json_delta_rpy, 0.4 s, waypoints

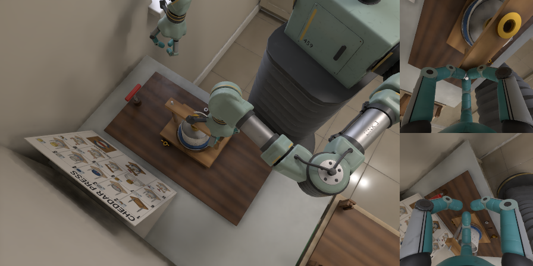R 401 -392 198, 26 -13 -96, -68 68 -28, 17, tips 0 -17 132, 14 9 132, -14 8 133. L 464 -27 182, 1 0 -100, -17 -99 0, 5, tips 0 10 132, 9 -6 132, -9 -5 133. Base. Camera 705 174 1031, -22 -27 -94, -78 63 0

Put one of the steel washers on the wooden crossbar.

{"right": {"position": {"x": -0.3, "y": 0.1, "z": 0.2}, "thumb": {"thumb_x": 0.0, "thumb_y": -0.2, "thumb_z": -0.3}, "index": {"index_x": -0.5, "index_y": 0.0, "index_z": 0.1}, "middle": {"middle_x": 0.2, "middle_y": 0.5, "middle_z": -0.1}}, "left": {"position": {"x": 0.1, "y": -0.5, "z": 8.2}, "grip": 0.00, "thumb": {"thumb_x": 0.0, "thumb_y": -2.0, "thumb_z": -1.3}, "index": {"index_x": -1.5, "index_y": 1.0, "index_z": -1.2}, "middle": {"middle_x": 2.9, "middle_y": 1.8, "middle_z": -2.2}}, "base": {"forward": -0.1, "left": 0.0, "turn_left": 0.0}}
